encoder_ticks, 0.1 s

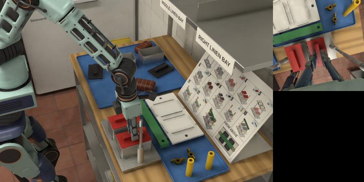R joints 60 36 17 103 -10 39 -38, 397 -357 99, 10 0 -100, -2 -100 0, 17. Torso joints 421. Base. Camera 102 -1122 970, 29 72 -64, 93 -37 0
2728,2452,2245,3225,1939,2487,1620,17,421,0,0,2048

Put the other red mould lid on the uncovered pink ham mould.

2728,2452,2245,3225,1938,2487,1620,28,421,0,0,2048
